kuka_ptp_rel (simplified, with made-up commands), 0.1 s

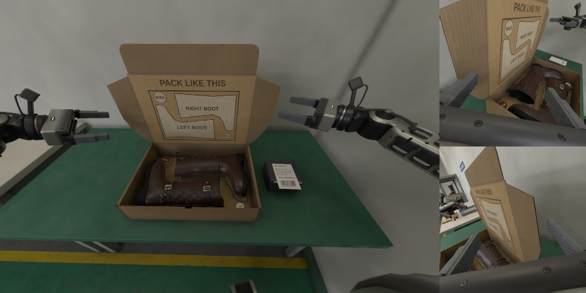R joints -9 72 8 107 -30 30 -76, 492 -317 311, 73 68 -6, 68 -73 0, 110. L joints 57 47 -40 58 -49 77 -84, 579 259 266, 27 -93 -26, -96 -26 -9, 110. Torso joints 405. Base. Head -12 42. Camera 122 -17 525, 73 -15 -67, -21 -98 0

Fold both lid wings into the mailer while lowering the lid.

L: PTP_REL {A1 1.96, A2 -2.53, A3 1.19, A4 -6.87, A5 1.85, A6 2.44, A7 -1.61}
